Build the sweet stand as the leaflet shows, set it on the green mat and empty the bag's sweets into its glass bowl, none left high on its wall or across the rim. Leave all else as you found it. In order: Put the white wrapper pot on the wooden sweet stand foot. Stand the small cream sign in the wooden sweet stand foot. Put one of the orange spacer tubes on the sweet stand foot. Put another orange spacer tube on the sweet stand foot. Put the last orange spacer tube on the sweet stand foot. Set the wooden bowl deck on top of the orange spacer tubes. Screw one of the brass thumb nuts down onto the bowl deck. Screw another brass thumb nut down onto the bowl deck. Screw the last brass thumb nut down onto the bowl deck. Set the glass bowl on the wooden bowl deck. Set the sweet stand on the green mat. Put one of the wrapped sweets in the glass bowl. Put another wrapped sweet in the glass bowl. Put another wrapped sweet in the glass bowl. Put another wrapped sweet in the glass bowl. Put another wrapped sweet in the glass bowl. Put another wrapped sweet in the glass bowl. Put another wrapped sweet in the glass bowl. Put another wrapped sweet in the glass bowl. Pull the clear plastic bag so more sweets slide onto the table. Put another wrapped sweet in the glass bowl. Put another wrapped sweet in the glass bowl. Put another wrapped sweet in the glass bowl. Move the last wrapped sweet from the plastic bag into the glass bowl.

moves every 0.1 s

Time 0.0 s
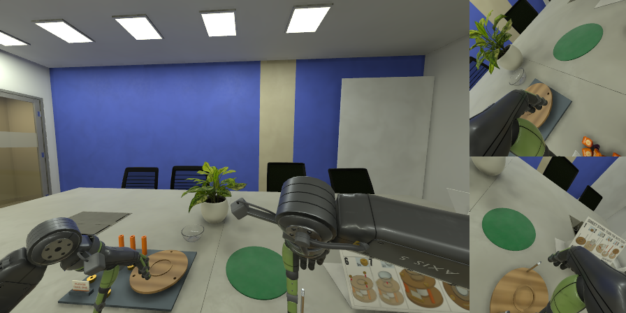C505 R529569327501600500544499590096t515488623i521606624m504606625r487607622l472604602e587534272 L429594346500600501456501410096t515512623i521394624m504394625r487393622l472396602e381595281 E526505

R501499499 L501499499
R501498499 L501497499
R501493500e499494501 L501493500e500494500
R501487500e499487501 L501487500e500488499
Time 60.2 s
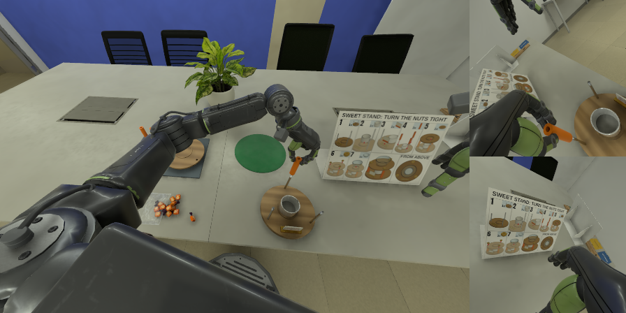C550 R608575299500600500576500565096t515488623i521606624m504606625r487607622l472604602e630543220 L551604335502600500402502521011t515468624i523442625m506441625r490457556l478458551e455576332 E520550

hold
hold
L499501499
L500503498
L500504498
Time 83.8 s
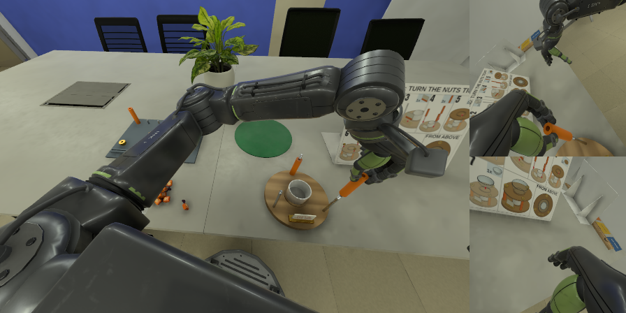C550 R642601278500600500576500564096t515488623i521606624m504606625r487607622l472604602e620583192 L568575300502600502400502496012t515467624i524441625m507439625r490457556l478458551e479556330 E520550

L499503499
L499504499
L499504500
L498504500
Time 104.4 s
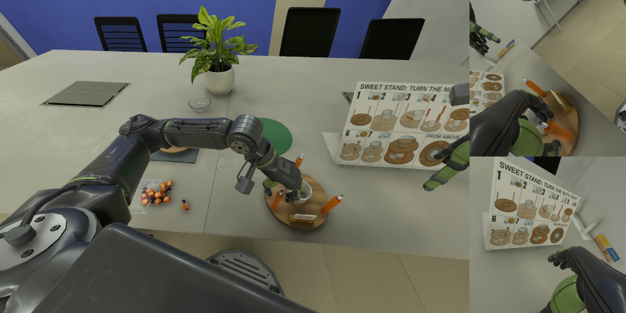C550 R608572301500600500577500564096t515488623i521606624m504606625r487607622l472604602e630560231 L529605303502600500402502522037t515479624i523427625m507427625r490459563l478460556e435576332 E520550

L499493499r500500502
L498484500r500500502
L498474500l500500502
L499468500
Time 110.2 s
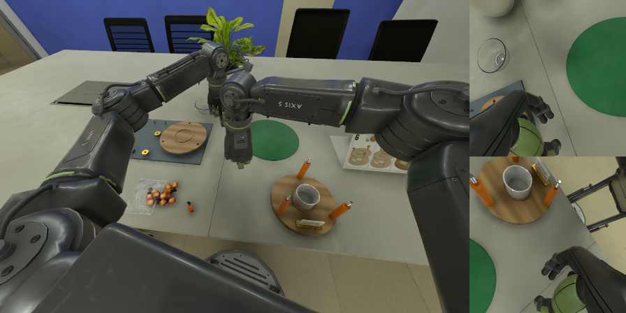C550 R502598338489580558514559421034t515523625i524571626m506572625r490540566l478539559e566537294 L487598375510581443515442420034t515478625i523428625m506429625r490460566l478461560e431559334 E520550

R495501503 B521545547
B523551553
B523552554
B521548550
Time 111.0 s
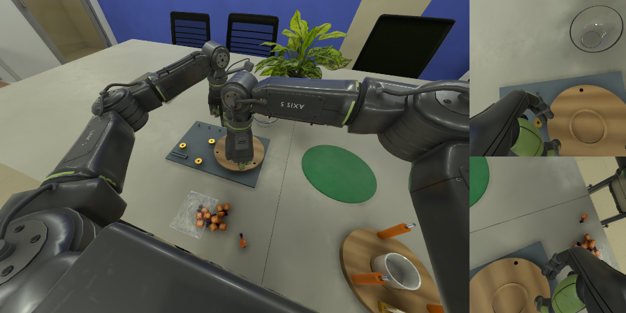C551 R504598337490581558515559420034t515523625i524571626m506572625r490540566l478539559e568537294 L489598374511581442514441421034t515478625i523428625m506429625r490460566l478461560e432559332 E520550

hold
hold
hold
hold
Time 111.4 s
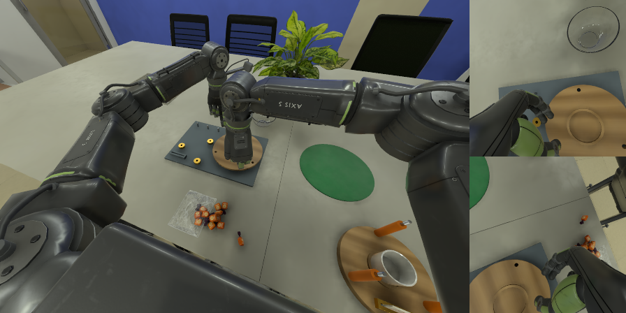C550 R503598338489581558515559421034t515523625i524571626m506572625r490540566l478539559e566537295 L488598375511581442515441420034t515478625i523428625m506429625r490460566l478461560e430559333 E520550

hold
hold
hold
hold
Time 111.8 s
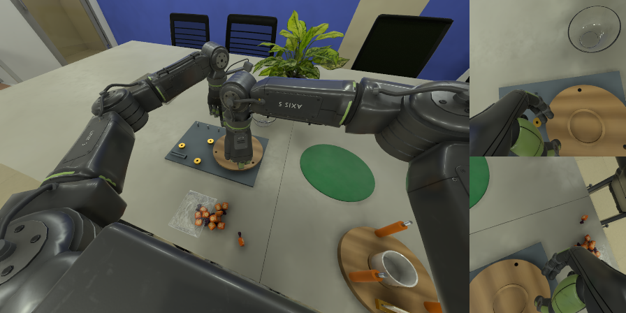C550 R503598338489581558515559421034t515523625i524571626m506572625r490540566l478539559e566537295 L488598374511581442515441420034t515478625i523428625m506429625r490460566l478461560e430559333 E520550

R501504498 L504503507
R501509498e502512502 L508508516
R502512498e502517503 L512512521
R502511498e503517502 L514513523
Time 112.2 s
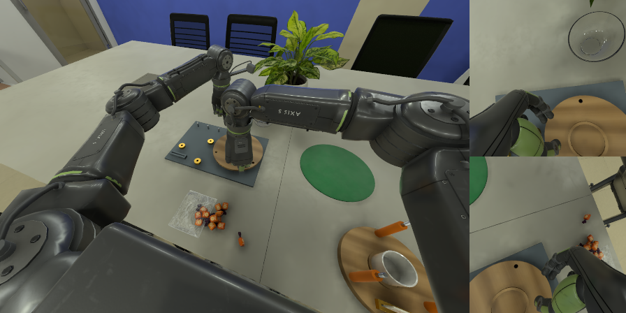C550 R504602337489581558515559421034t515523625i524571626m506572625r490540566l478539559e567541295 L492602382511581442515441421034t515478625i523428625m506429625r490460566l478461560e437559334 E520550

R502510497e501514502 L512512520
R501509497e501510501 L509508515
Re500508501 L505504508
R500501498
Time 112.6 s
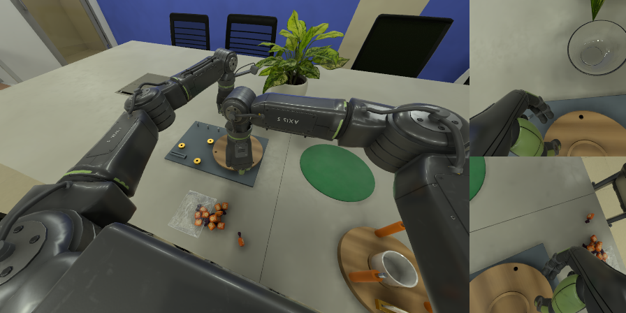C550 R504606337489581558515559421034t515523625i524571626m506572625r490540566l478539559e567546296 L495606388511581442515441421034t515478625i523428625m506429625r490460566l478461560e447559335 E520550

hold
hold
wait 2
L502498498
hold
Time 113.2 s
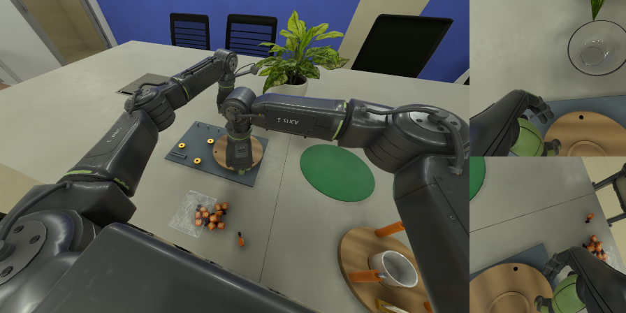C550 R504606337489581558515559421034t515523625i524571626m506572625r490540566l478539559e567546296 L495606388511581442515441420034t515478625i523428625m506429625r490460566l478461560e447559335 E520550

hold
hold
R506510498e505514500 L504509496
R510522498e508524500 L507521493
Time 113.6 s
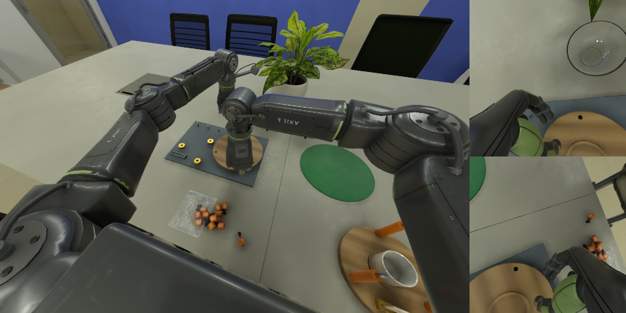C550 R505607337489581558515559421034t515523625i524571626m506572625r490540566l478539559e568548296 L496607388511581442515441420034t515478625i523428625m506429625r490460566l478461560e448560335 E520550

R508527499e506530500 L506527493e501510500
R503525500e501528500 L503524496500499500500e500511498
R500521500e497522500 L500520497
R499515500e497513500 L500515497
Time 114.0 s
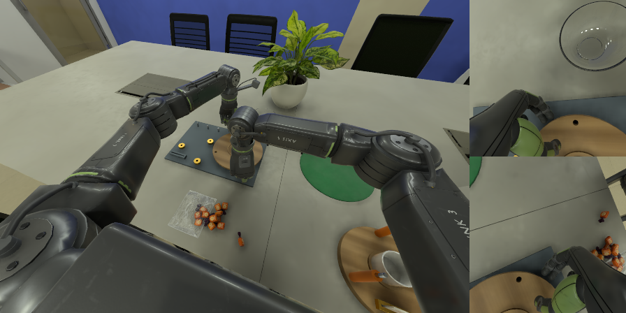C550 R506618337489581558515559420034t515523625i524571626m506572625r490540566l478539559e569560296 L497617386511581442515441421034t515478625i523428625m506429625r490460566l478461560e447565334 E520550

R500508500 L501507498
R501506500 L501505497
R500503502 L501503495
R500503505 L501503493
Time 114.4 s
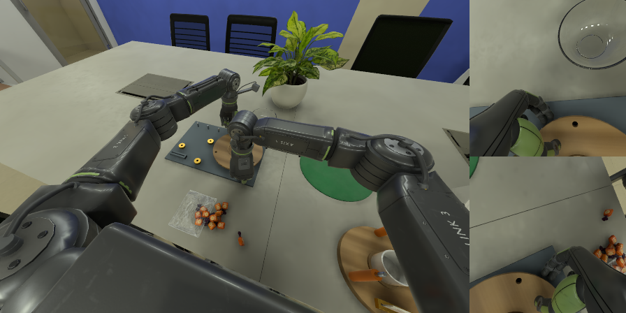C550 R506621338489581558515559420033t515523625i524570625m506570624r490540566l478539559e569561296 L497620386511581443515442420033t515478625i523429625m506430625r490460566l478461560e447567335 E520550

R499503508i500502500m501502501 L501502491m500498501
R499502509 L502502489
R499502509i500503500 L502502488i501499501
R500502509m500503502 L502502489m500497501
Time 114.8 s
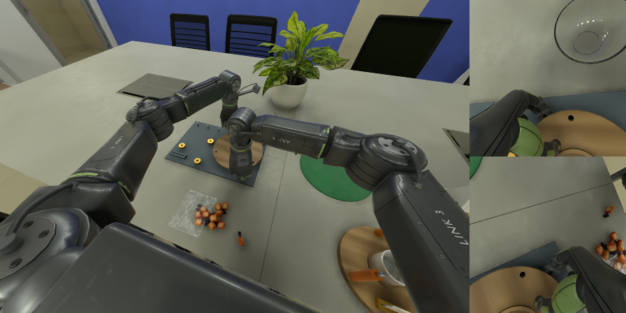C550 R505621341489581557515558420033t515523625i523570625m507570625r490540566l478539559e567561297 L498620383511582443515442420033t515478625i523429625m506430625r490460566l478461560e444568335 E520550

L501502492
hold
R501503502i501502501m500503501
Rm500504501
Rt500507500i501503501m500496501 Lt500494500i500501500m500504501
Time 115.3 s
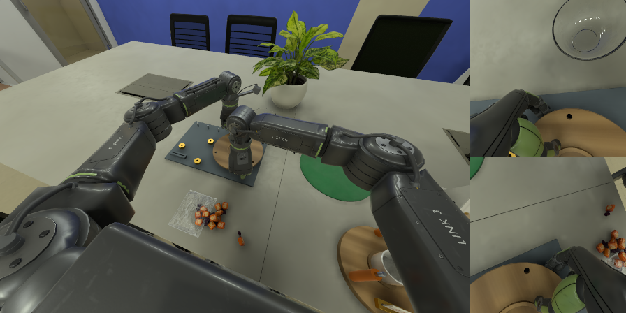C550 R505621342489581557515558420033t515523625i524571625m507570626r490540566l478539559e566561297 L498620382511582443515442420034t515478625i524429626m506429625r490460566l478461560e443568335 E520550

Ri500502501m500495500 Lm500505500
Rm500494500 Lm500505500
R501502501t500503498i500499500m500499498r500500499 Lt500499499i500501500m500501499
Rt501510497i500497500m500497498r500500497l501500498 L501501497t500494498i499504499m500502498r500500498l500500499
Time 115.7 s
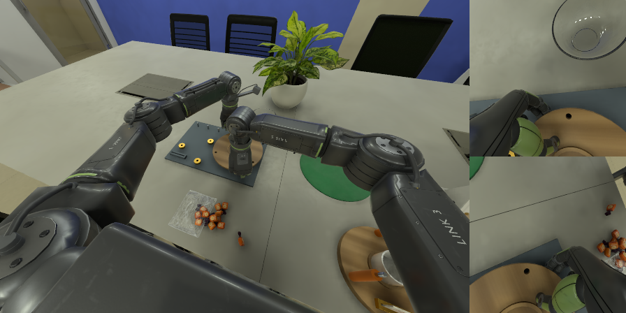C550 R505621342489581558515559420024t515528624i523569625m507565625r490540566l478539559e566561297 L498620381511581443515442420025t515472624i524431625m506434625r490460566l478461560e443568334 E520550

Rt501516495i500494499m499495497 Lt501488497i499507499m500505498r500500497l501500497
R501499500t501514496i500494499r500500497l501501497 L501499497t501485496i499508498m500506498
R501491500t501514496i499492499m500494498r500500497 L501490497r500500497l501499497
R502481500m500494498r500500497l501500498 L501480497i499509498m499506498r500500497l501499497
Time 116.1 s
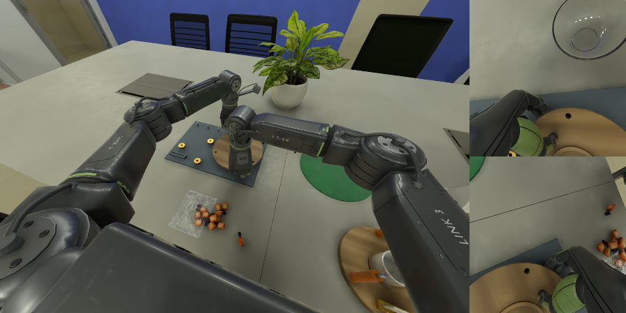C550 R505620342489581558515559421020t515532623i524569625m506564624r490540563l479540556e566561296 L498620381511581442516441421018t515467623i524432625m507436624r490460563l479461557e443567334 E520550

R504470500500497500500t502511497i499490498r500500497l500500498 L499469496501497500500i499510498
R507465498500493500500r500500497l500500498 L497464494501493500500r500500497l500500498
R513459493499487500500 L495458486500488500500m500507498l500500498
R518457486499483500500r500501497l500501498 L494456477500485500500
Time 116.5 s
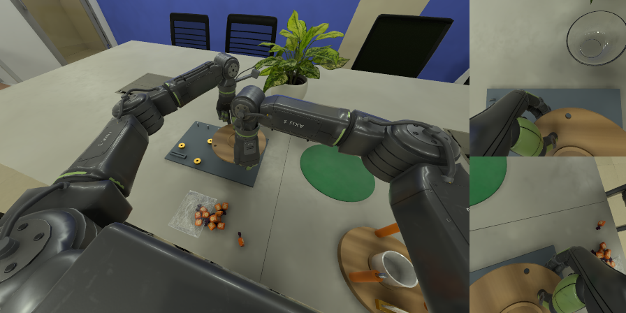C550 R509604340481581556525559424019t515532623i524569625m506564625r490540559l479540554e571553295 L496604377519581444526441424017t515467623i524432625m506436625r490460559l479460553e439562334 E520550

R522461479499482500500 L495459466500482501500r500499497l500499498
R524468472499482500500 L497466458500482501500e472484495
R524474468499481499500m500493497r500501499l500501498 L499472453500482501500e473477495
R523478468499482499500e514494493 L501476452500483501500e476473493
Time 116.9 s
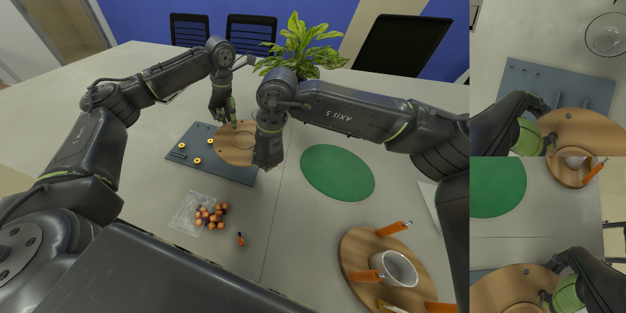C550 R518592328467580550545560434019t515532623i524569625m507564625r490541557l478541552e585546291 L495591361533581452546441434017t516466623i524433625m506437625r490459557l478459552e427555332 E520550

R518479476499486499500e521491488 L501478462500488501500r500499499l500499499e484474495
R512481486499491500500m499493497r499501499 L500479476500492501500
R506487494 L500486488
R501495498498498499500 L501494496500499500500t500491497r499499499
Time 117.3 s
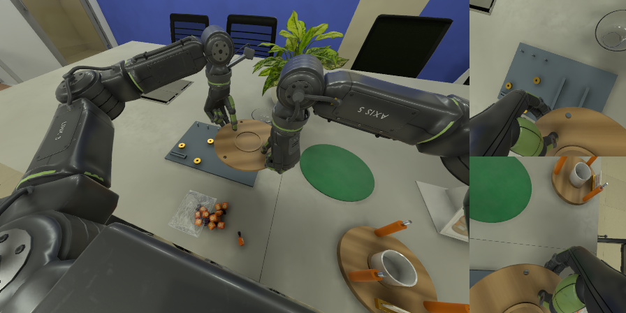C550 R522586322462580546552560439019t514532623i524569625m506564624r490542556l478542551e592543287 L495585352538581456554441439017t516466623i524433625m506437625r490458556l478458551e422548331 E520550

hold
R500499499
B500499499
Lt500492498r500499500 B497494492
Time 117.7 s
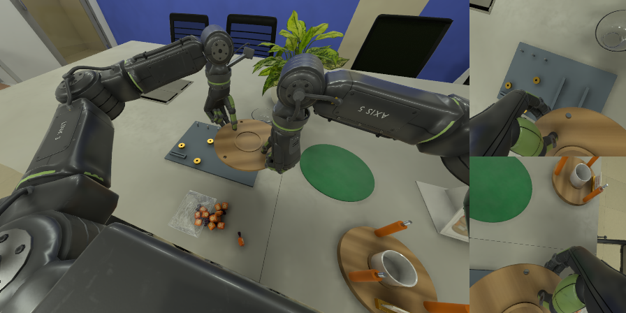C550 R522586322461580545553559439019t514532623i524569625m506564624r490542556l478542551e592543287 L495585352539581455554441440016t516466623i524433625m506437625r490458556l478458551e422548330 E520550

L502498498 B492484480
B487473465
B482463451
Rt504510497r500501499 Lt500493498i499508498m500505497 B477455441
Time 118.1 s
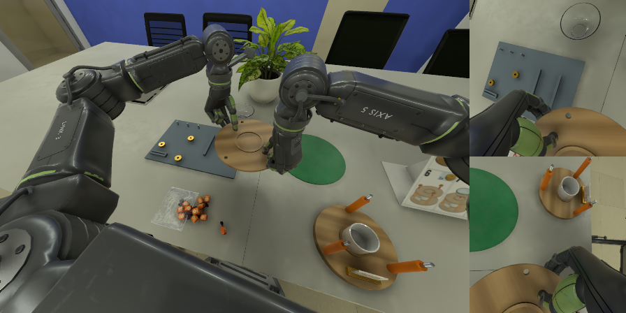C551 R523586321461580545553559439019t514532623i524569625m506564624r490542556l478542551e590543289 L496585351539581455553441440016t516466623i524433625m506437625r490457556l478458551e418548330 E520550

Lt500494498 B474449433
B472445428
B471444426
Lt500493498i499509498m499506497 B471446429
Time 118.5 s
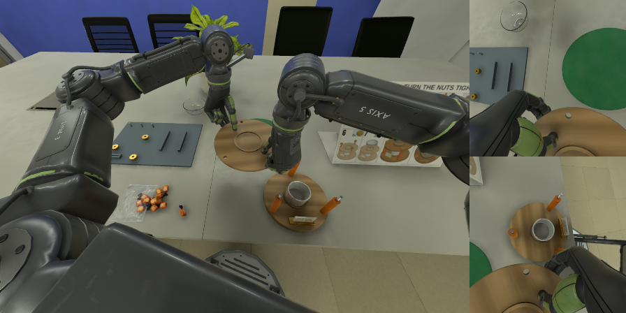C550 R522586322461580545553560439019t514532623i524569625m506564624r490543556l478542551e587543291 L495585352539581455554441440016t516466623i523433625m506437624r490457556l478458551e416548330 E520550

B473450433
Lt500492498 B477456442
B482464452
B487473465
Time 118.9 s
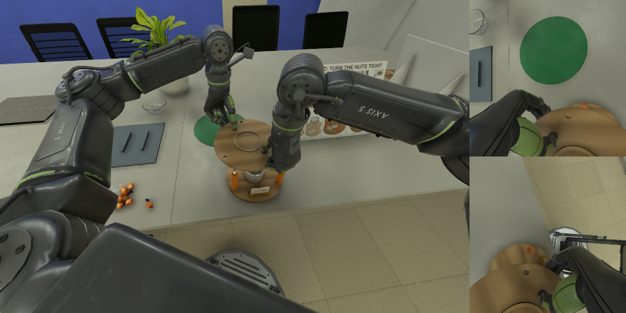C550 R522585322461580545552560440019t514532623i524569625m506564624r490543556l478542551e588543290 L495584352538581456554441439016t516466623i523433625m506437624r490457556l478458551e418548331 E520550

B493484479
hold
hold
hold
